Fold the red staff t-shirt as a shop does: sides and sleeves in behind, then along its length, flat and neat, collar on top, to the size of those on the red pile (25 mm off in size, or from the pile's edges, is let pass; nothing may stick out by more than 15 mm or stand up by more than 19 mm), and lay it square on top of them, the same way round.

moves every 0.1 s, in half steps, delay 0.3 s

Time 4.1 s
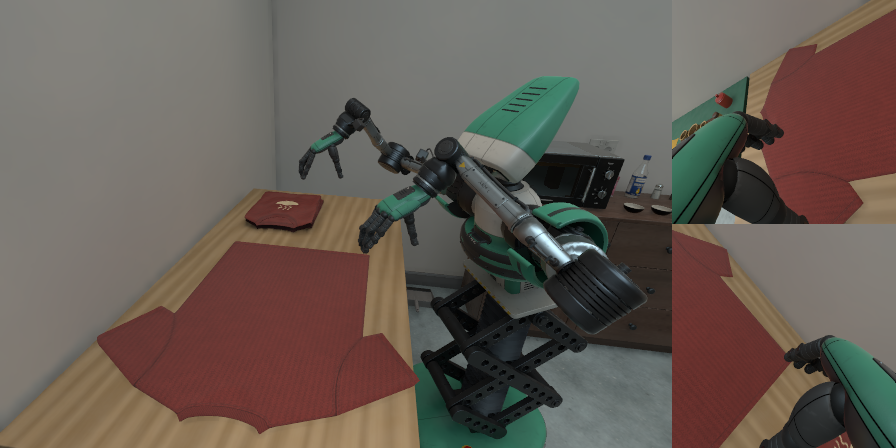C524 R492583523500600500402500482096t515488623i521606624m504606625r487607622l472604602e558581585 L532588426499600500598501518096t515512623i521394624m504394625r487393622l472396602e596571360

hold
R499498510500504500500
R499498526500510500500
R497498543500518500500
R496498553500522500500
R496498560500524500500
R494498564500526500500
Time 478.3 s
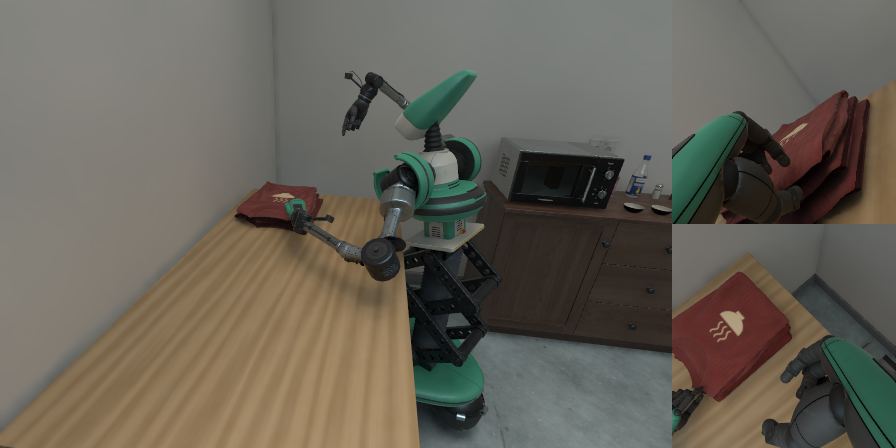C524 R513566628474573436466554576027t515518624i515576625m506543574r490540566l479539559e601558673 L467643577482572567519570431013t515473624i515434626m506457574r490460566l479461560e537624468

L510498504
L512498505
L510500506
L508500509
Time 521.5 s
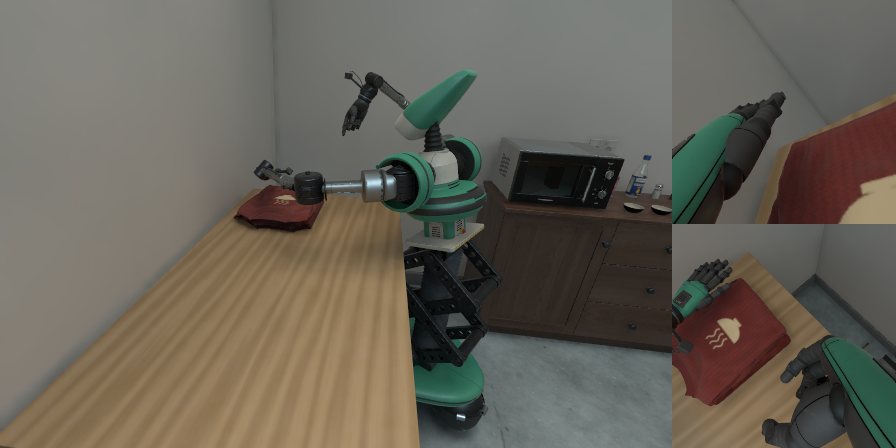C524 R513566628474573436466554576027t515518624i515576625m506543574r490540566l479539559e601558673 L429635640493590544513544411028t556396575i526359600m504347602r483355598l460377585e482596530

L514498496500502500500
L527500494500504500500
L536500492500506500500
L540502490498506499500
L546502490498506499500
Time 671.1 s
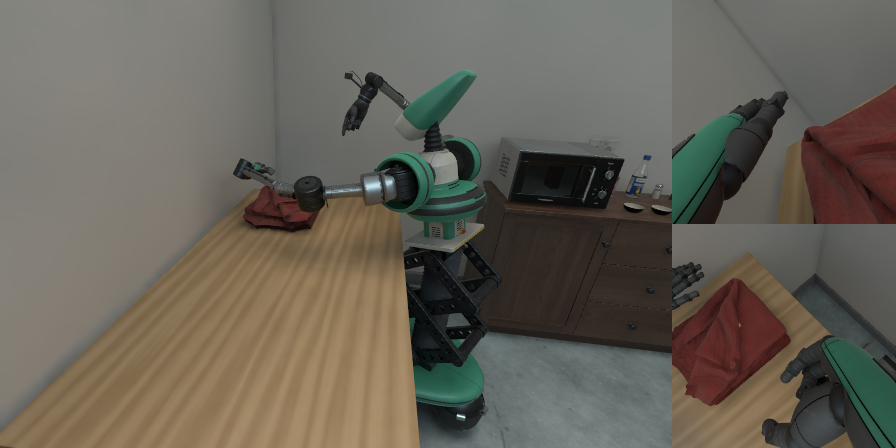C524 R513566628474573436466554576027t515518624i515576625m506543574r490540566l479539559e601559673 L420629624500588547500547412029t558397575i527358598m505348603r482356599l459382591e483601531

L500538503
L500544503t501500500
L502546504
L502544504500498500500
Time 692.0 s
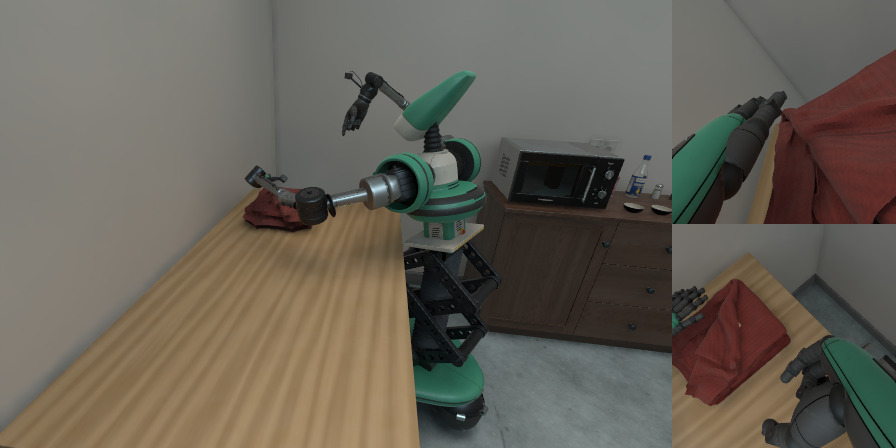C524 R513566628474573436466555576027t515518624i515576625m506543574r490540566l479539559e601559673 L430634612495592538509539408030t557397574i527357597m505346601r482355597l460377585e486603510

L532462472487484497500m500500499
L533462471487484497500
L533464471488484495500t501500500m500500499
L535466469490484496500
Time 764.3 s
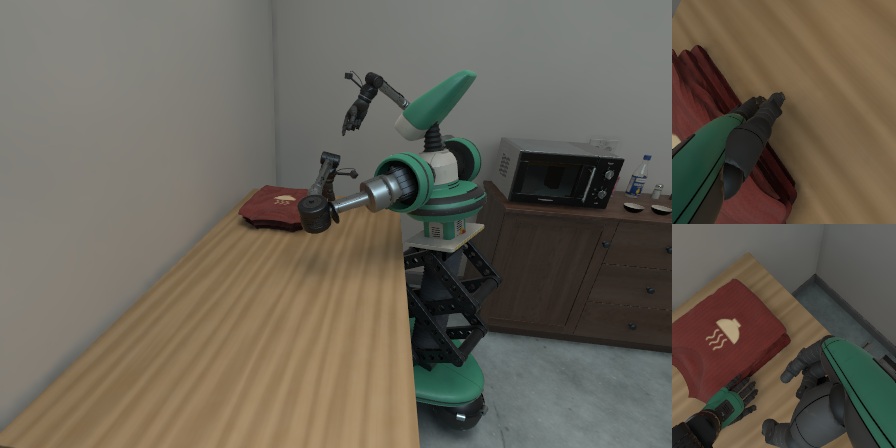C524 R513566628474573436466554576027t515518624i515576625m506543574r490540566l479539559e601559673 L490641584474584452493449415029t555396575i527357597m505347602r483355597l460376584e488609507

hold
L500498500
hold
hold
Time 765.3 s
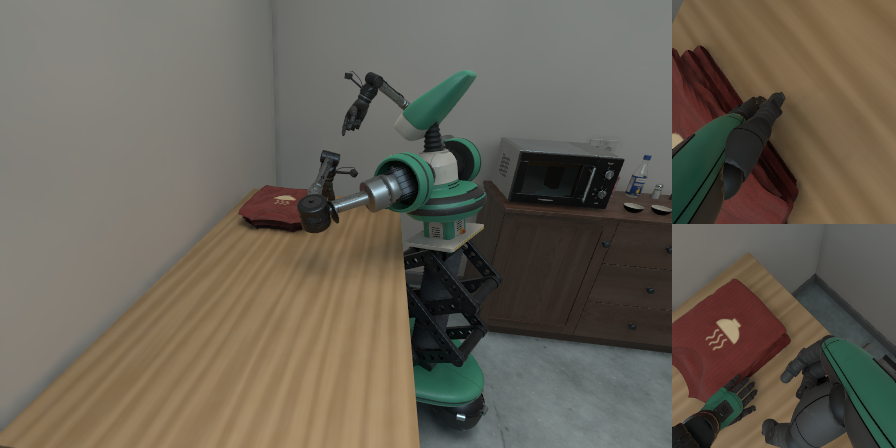C524 R513566628474573436466554576027t515518624i515576625m506543574r490540566l479539559e601559673 L491640583474584452493449414029t555396575i527357597m505347602r483355597l460376584e488608507

L497460497e493480508
L494456498e492470503
L493458496500496497500e494472500
L493464496501494496500
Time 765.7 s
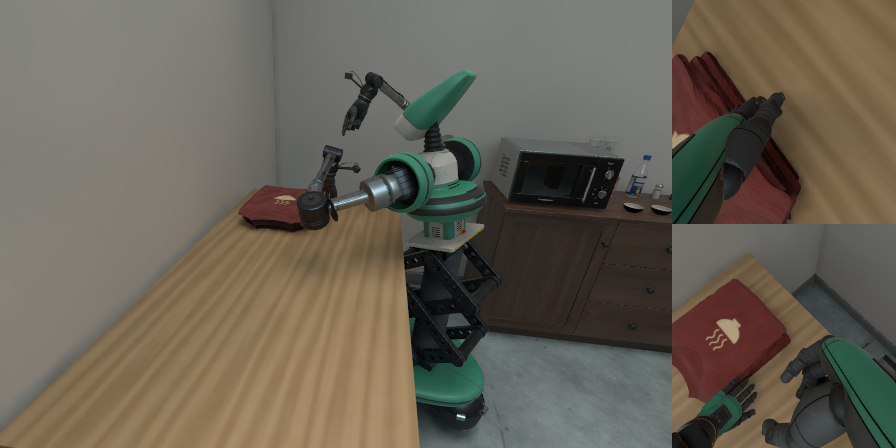C524 R513566628474573436466554576027t515518624i515576625m506543574r490540566l479539559e601559673 L492634583473584452492449414029t555396575i527357597m505347602r483355597l460376584e487606508

L488466495504492495500
L484466494504492495500e499482492
L480466496505488494500e499474489
L477468496507486492500e501478487
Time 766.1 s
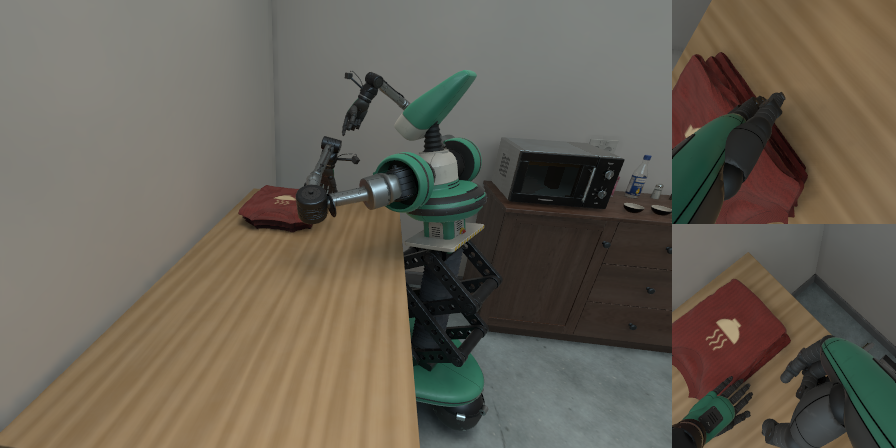C524 R513566628474573436465554576027t515518624i515576625m506543574r490540566l479539559e601558673 L491626583475584452493449414029t555396575i527357597m505347602r483355597l460376584e486601509

L474470496508486491500e502486489
L473470495508484491500
L471474493508484491500
L468476494508484491500
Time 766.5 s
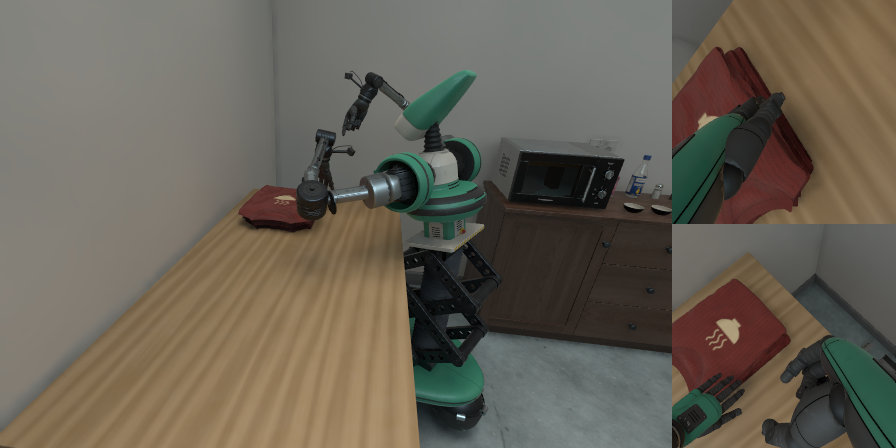C524 R513566628474573436466554576027t515518624i515576625m506543574r490540566l479539559e601559673 L487620582482587454498453412029t555396575i527357597m505347602r483355597l460376584e486597506

L468480494507486492500
L470482495507486492500
L471484496507488492500
L471486496505490494500
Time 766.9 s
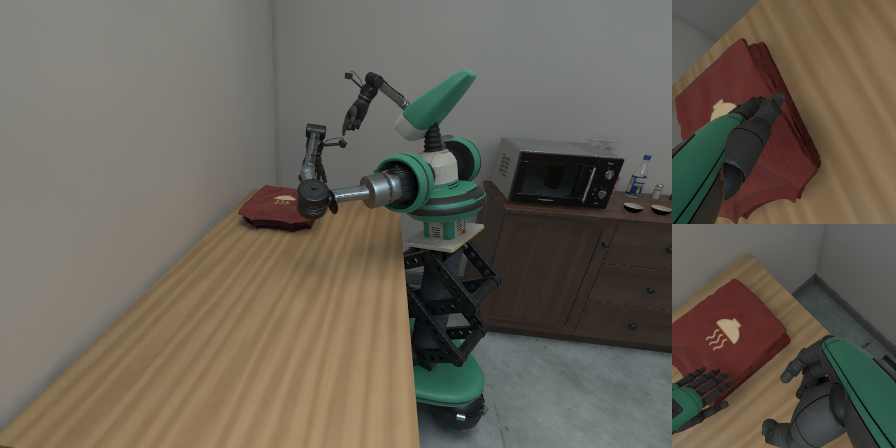C524 R513566628474573436466554576027t515518624i515576625m506543574r490540566l479539559e601559673 L482614581493590458505458409029t555396575i527357597m505347602r483355597l460376584e487595504

L474490496504490495500
L477492496504492495500
hold
hold
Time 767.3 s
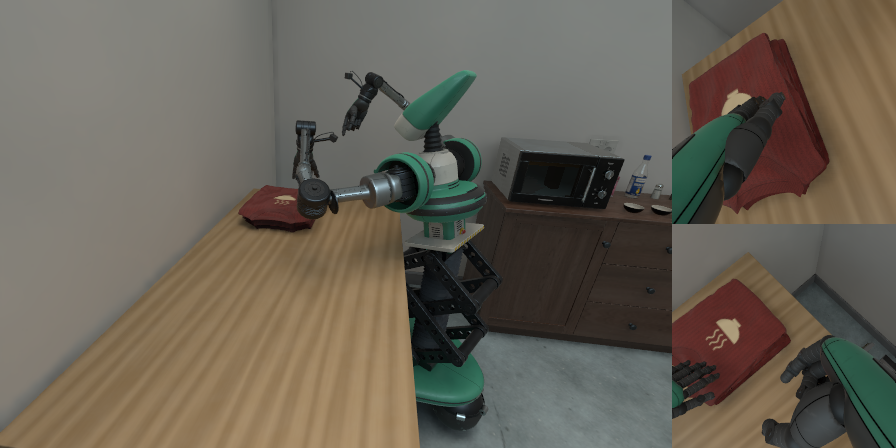C524 R513566628474573436466554576027t515518624i515576625m506543574r490540566l479539559e601559673 L476611580502592462511462408029t555396575i527357597m505347602r483355597l460376584e487595503

hold
hold
Lt511508504i498504505m499508508r500502502
Lt523533520i493516515m499546524r500521516l501509509
Lt515563538i490527522m500592509r504573519l506544521
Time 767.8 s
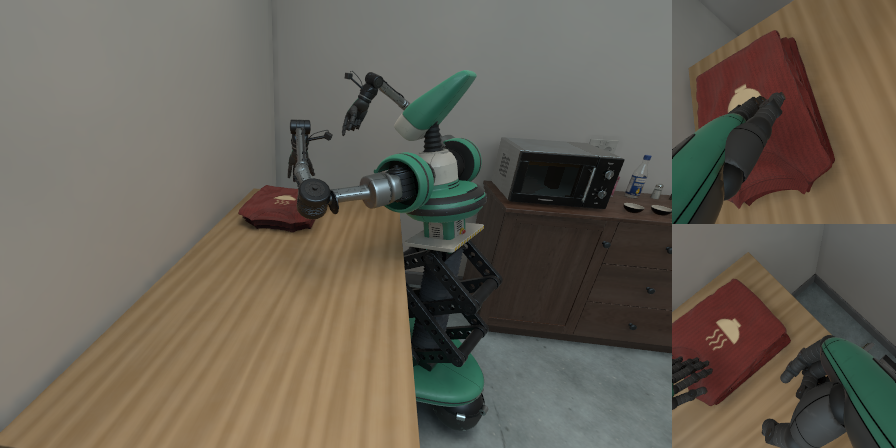C524 R513566628474573436466554576027t515518624i515576625m506543574r490540566l479539559e601559673 L473610579505593463513463408029t555396575i527357597m505347602r483355597l460376584e487595503

Lt481586545i491528519m502597470r507599485l515578502
Lt442588531i495524513m503564450r507579456l517574470
Lt448559514m502522461r504536453l507543457
Lt463531500l505511471
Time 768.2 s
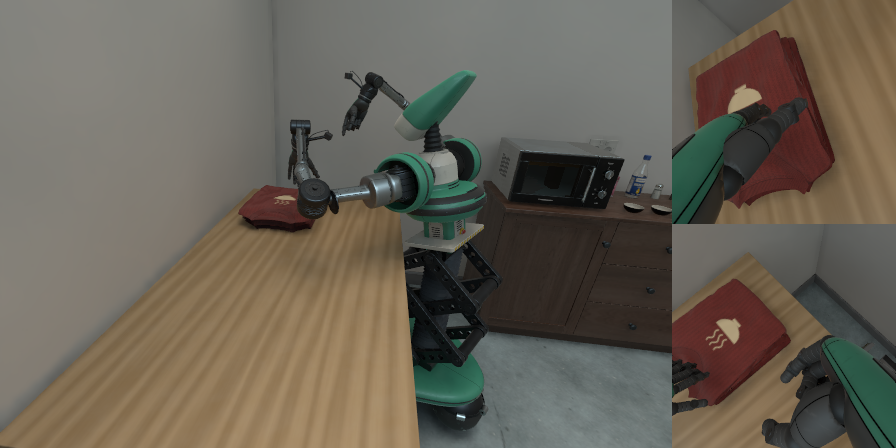C524 R513566628474573436466554576027t515518624i515576625m506543574r490540566l479539559e601559673 L473610579505593463513463408027t576423592i521370610m504393625r483380615l462388595e487595503

Lt486511497i499502501m500501496r500501493l504500492
Lr500500495l502500496
Lm500500499
L494498500500498500500t499500500i500502501
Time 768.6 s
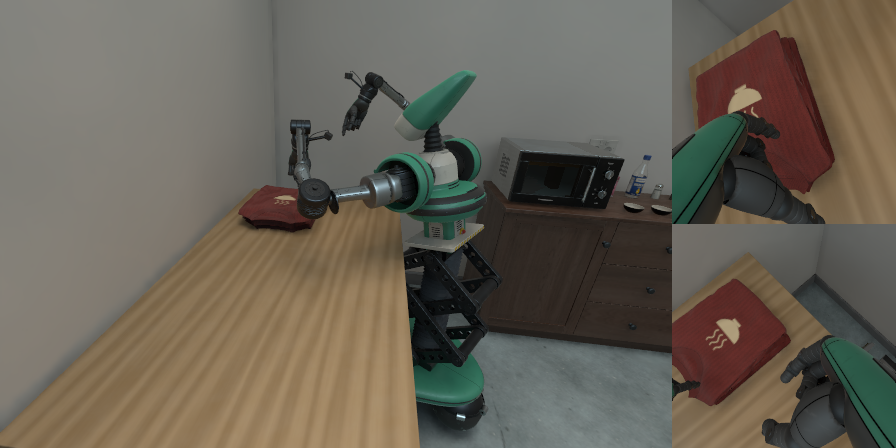C524 R513566628474573436466554576027t515518624i515576625m506543574r490540566l479539559e601559673 L473610579505593463513463408068t522508625i516394623m506456576r490460571l477461563e487595503

L487498502500494497500
L480498504500490497500t499498501i500503501
L475498505501486496500
L471496506501484496500t500496501i500504501
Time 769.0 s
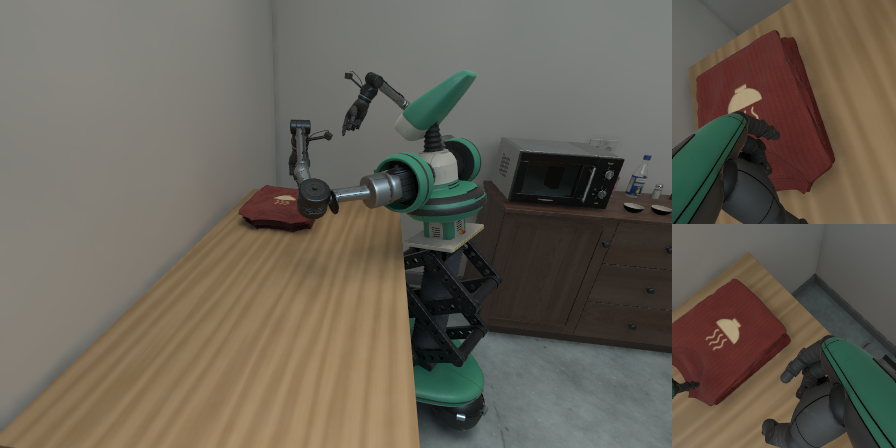C524 R513566628474573436466554576027t515518624i515576625m506543574r490540566l479539559e601559673 L472610579505593463514463408071t516512623i515394624m506457574r490460566l479461559e487595503

L468496506501484496500
L467496508503484497500t500496501i500504501
L464496508503482497500t500493502i500508502m500500499r500500499
L461496508501480496500t500498500i500502500m500499500r500500499
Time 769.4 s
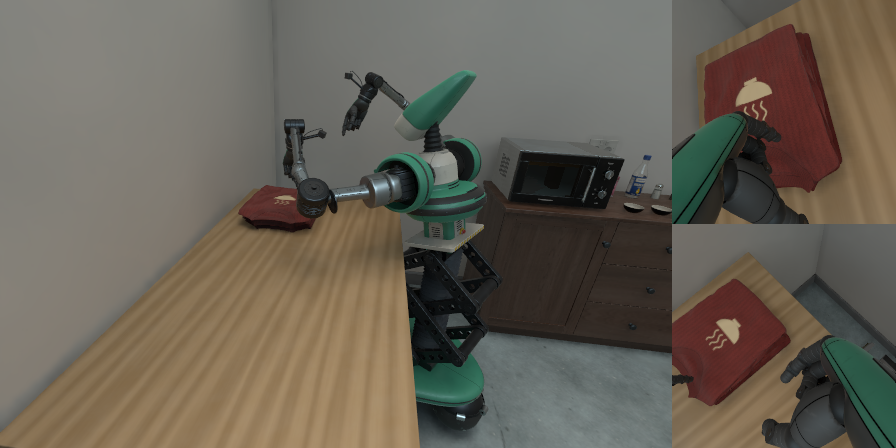C524 R513566628474573436466554576027t515518624i515576625m506543574r490540566l479539559e601559673 L468610580511593464521463410067t515509624i515398625m506457574r490460566l479461559e486595505

L461498508501480496500t500497500i500503500r500500501
L460498510501478496500t500500499m500500501r500500501
L458498508502478494500t500498499i500503499
L457498510502478494500t500497499
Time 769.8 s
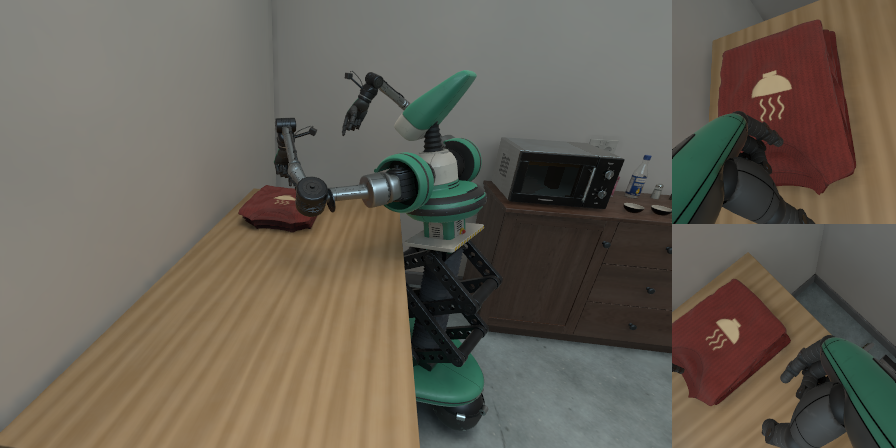C524 R513566628474573436466554576027t515518624i515576625m506543574r490540566l479539559e601559673 L460609582518593467531463412058t515503625i515405627m506457574r490460566l479461559e485595508

L455498509502478494500t500496500i500503500
L455498509501476496500t500495500i500505500
L457498510504476495500t500494500i500506500
L455500512504476495500
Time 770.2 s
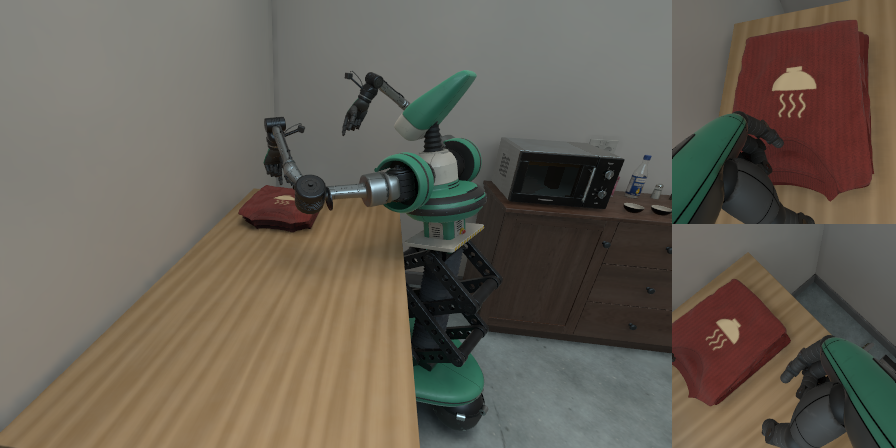C524 R513566628474573436466554576027t515518624i515576625m506543574r490540566l479539559e601559673 L452609584527592472543462418055t515501624i515407625m506456575r490460566l479461559e484595513

L455500512504476495500t500495500i500505500
L457500510504476495500t500495500i500506500
L457500510505478497500t500495500
L457502510505478497500t500495500i500505500
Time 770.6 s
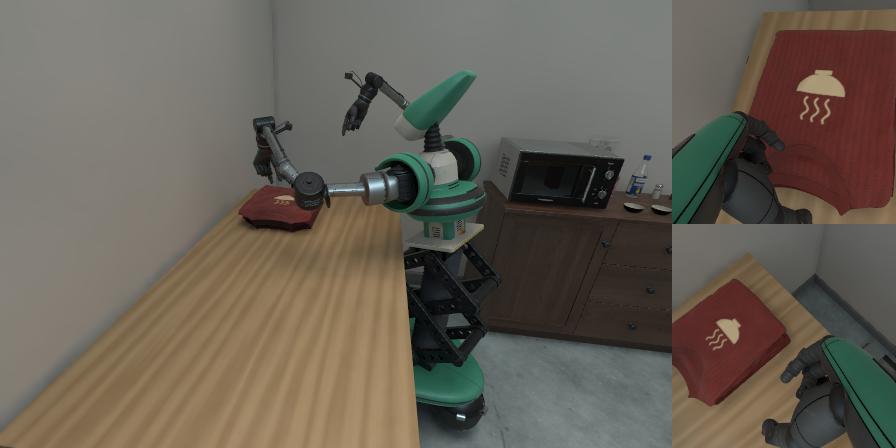C524 R513566628474573436466554576027t515518624i515576625m506543574r490540566l479539559e601559673 L443609586535591479554462425046t515495624i515413625m506456575r490460566l479461559e483594518

L460502510505476497500t500496500i500504500
L460504510505476497500t500496500i500505500
L462504510505478497500t500496500
L464504511505480497500t500496500i500505500
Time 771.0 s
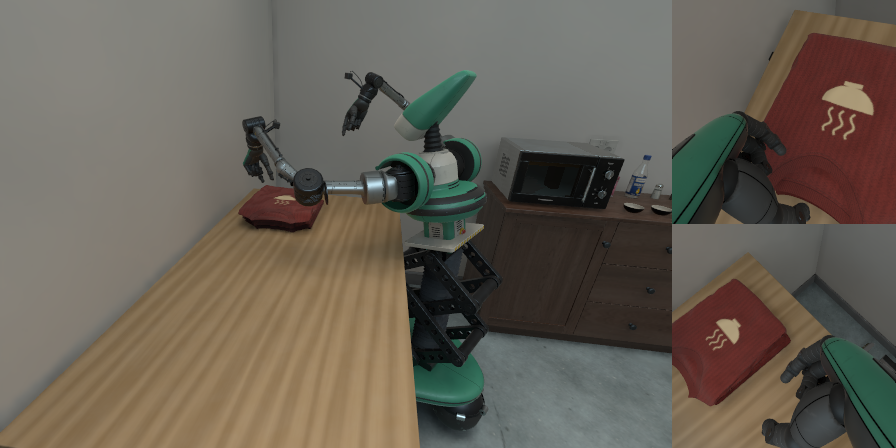C524 R513566628474573436466554576027t515518624i515576625m506543574r490540566l479539559e601559673 L434609589541590488564462434037t515490624i515419625m506456575r490460566l479461559e482592524

L465504509505480497500t500496500
L468506509505480497500t500496500i500504500
L469506508505482497500t500496500
L471504509504484498500t500496500i500503500
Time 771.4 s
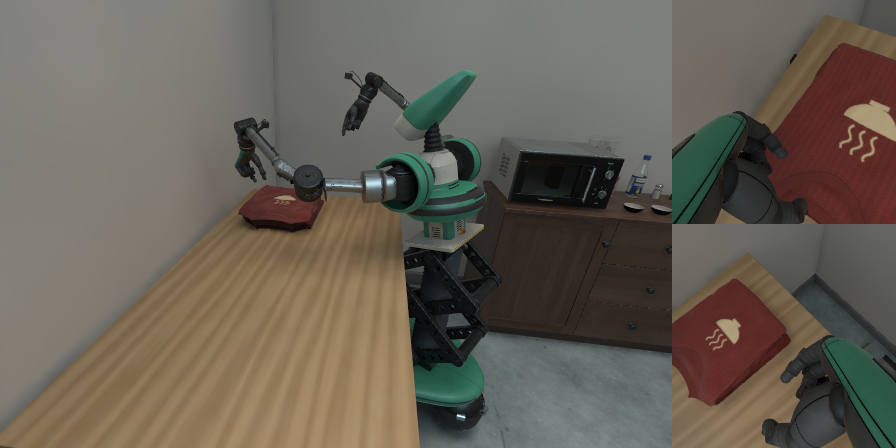C524 R513566628474573436466554576027t515518624i515576625m506543574r490540566l479539559e601559673 L426610591545589499573462443030t515485624i515424625m506456575r490460566l479461559e482591528

L472504508504484498500t500496500
L476504509504486498500t500496500i500503500
L479504506504488498500t500498500
L485504505503490500500t501489498i501512498m500500498r500500498l500499499
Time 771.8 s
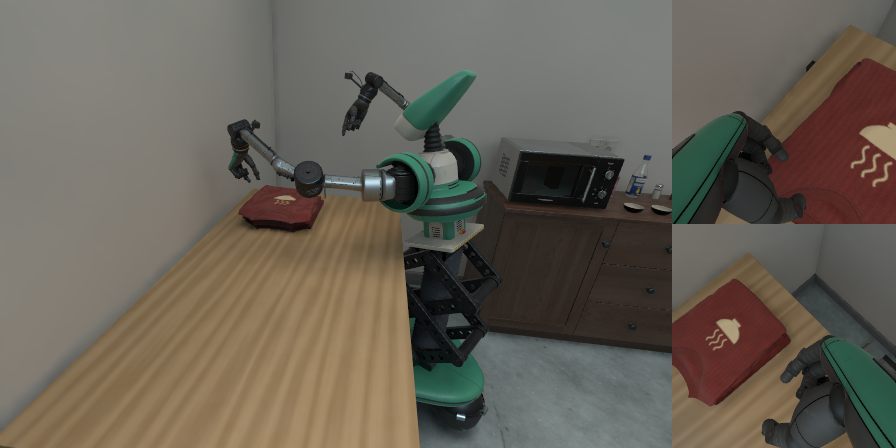C524 R513566628474573436466554576027t515518624i515576625m506543574r490540566l479539559e601559673 L420612593547588508579462452024t515481624i516428625m506457575r490460566l479461559e482589533

Lt499500500i500501500m500500499r500500499l500500501
L497500500500498500500t500490498i500509498m500500498r500500498l500500499
L500498500t499503501i499495501m500500501r500500501l500500501
hold
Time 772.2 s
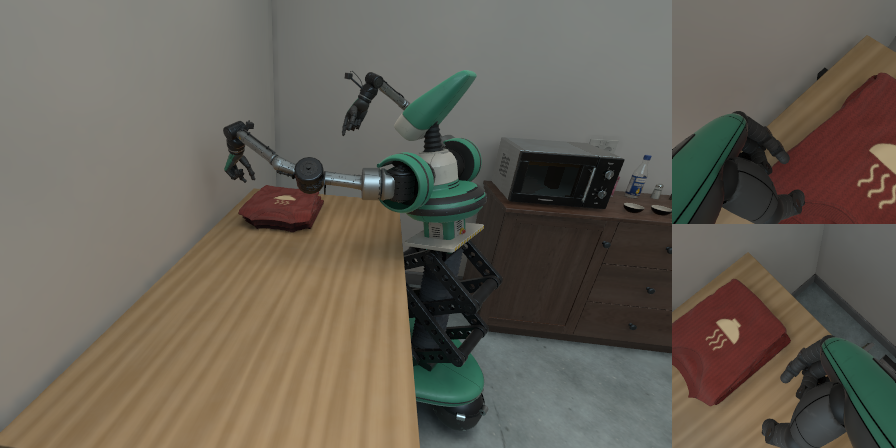C524 R513566628474573436466554576027t515518624i515576625m506543574r490540566l479539559e601559673 L415613594547587514582462458017t516476624i516432625m506457574r490460566l479461559e482587537

Rt500497500i500503500 L504496498499502502500t499506501i499493501
L508492494499508504500t500504500
Rt500495500i500504500 L512486492498512506500t500504500i499496500
Rt500496500i500503500 L516484490498514509500i500497500e497500473
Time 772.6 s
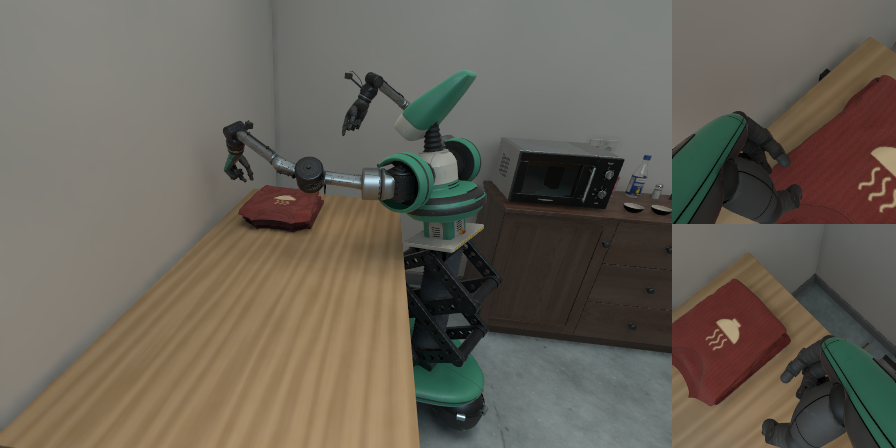C524 R513566628474573436466554576027t515518624i515576625m506543574r490540566l479539559e601559673 L415613595547587515583462458013t515473624i515433625m506457574r490460566l478461559e482587537

Rt500496500i500504500 L521482489498516509500t500504500i500496500
Rt500495500i500504500 L523480486495518509500
Ri500504500 L523480486495520509500t500504500i500496500
Rt501495500i500505500 L523478486496520510500t500503500
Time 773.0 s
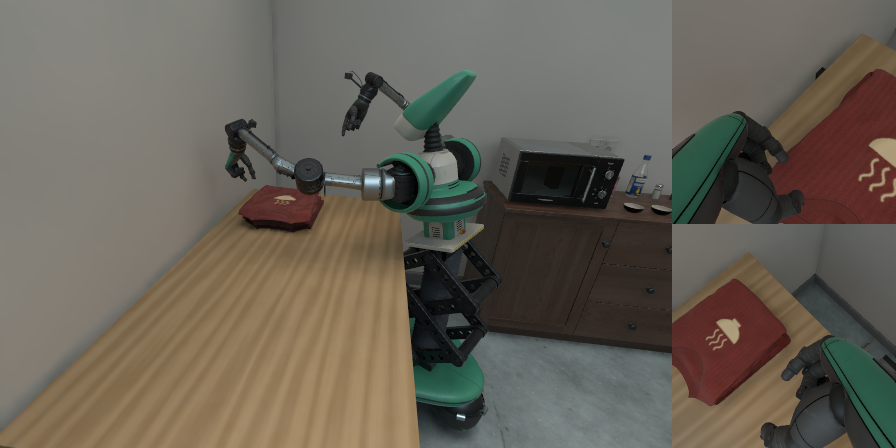C524 R513566628474573436466554576033t515513624i515580625m506543574r490540566l479539559e601559673 L417611593545589510581465453020t515478624i515428625m506457574r490460566l478461560e482588534

L526476483496522510500t500504500i500496500
Rt500495500i500505500 L529474482495522512500t501504500i500497500
L530472481495524512500t501504500i500496500
Rt500494500i500505500 L531472479494524513500t500505500i500496500
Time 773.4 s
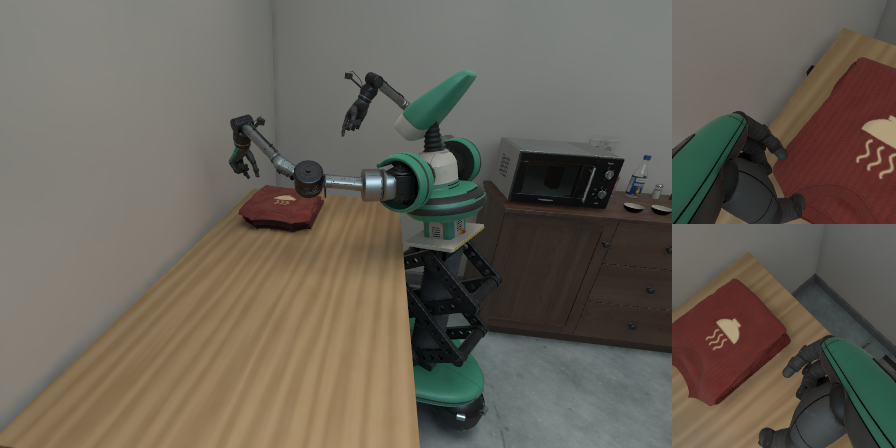C524 R513566628474573436466555576041t515509624i515585625m506543574r490540566l479539559e601559673 L421607590539592502577469444026t515482624i515424625m506457574r490460566l478461560e482588528

Rt500496500i500503500 L531470479494524513500t500504500i500496500
Rt500494500i500505500 L533470478494526513500t500505500i500495500
L535468478495526512500
Rt500494500i500506500 L535468475497526513500t500505500i500495500
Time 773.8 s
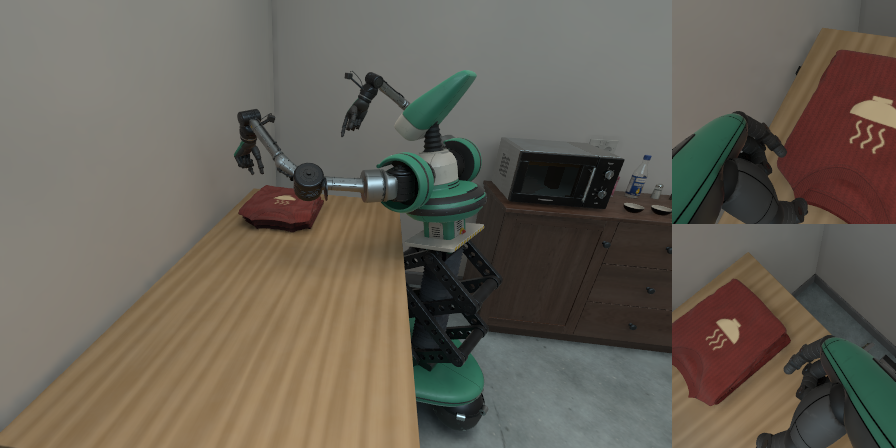C524 R513566628474573436466555576048t515503624i515590625m506543574r490540566l479539559e601559673 L427601586530595493569473433033t515486624i515420625m506457574r490460566l478461560e482588522

Rt500497500 L536468473498526514500i500497500
Rt500495500i500505500 L536468473498526514500t500506500i500495500
Ri500503500 L538466472500526516500t500503500i500497500
Rt500495499i500504499 L538466472500526516500t500505500i500495500
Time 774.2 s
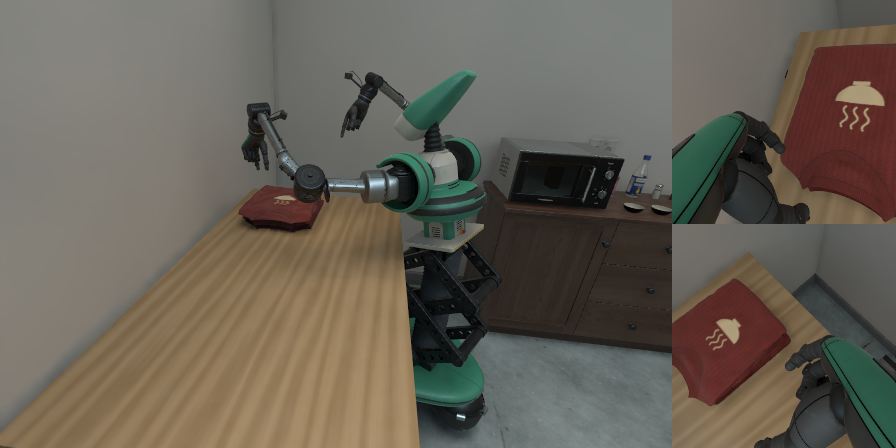C524 R513566628474573436466555576058t515497624i515596625m506543574r490540566l479539559e601559673 L433595581518597485558477422040t515491624i515415625m506457574r490460566l478461560e483588517

Ri500503499 L538466472502526515500
Rt500496499i500504499 L539466470502526515500t500505500i500495500e513494461
L538464469504526517500e516492458
L538464469504524517500t500505500i500496500e518492455
